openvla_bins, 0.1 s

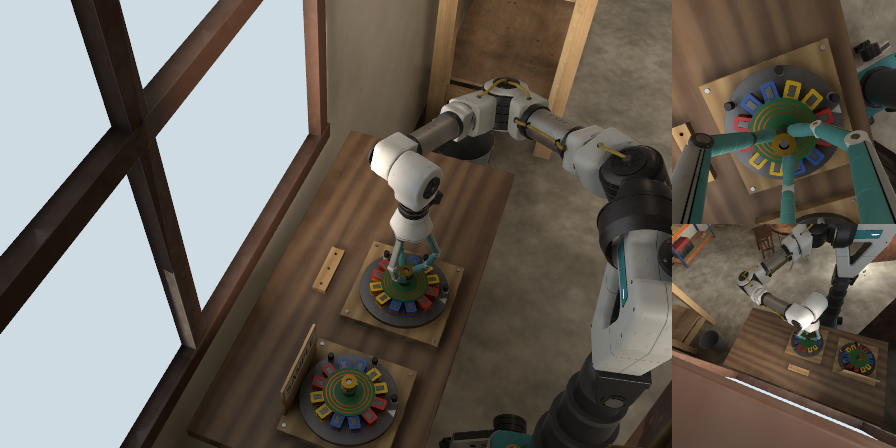R 151 100 1594, 1 64 77, 32 73 -60, 23, tips 0 -18 198, 18 1 198, -13 14 199. Base. Camera 1386, 0 -64 -77

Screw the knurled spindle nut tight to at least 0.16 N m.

128 128 128 128 128 128 12 128 128 128 128 128 128 128 128 128 128 128 128
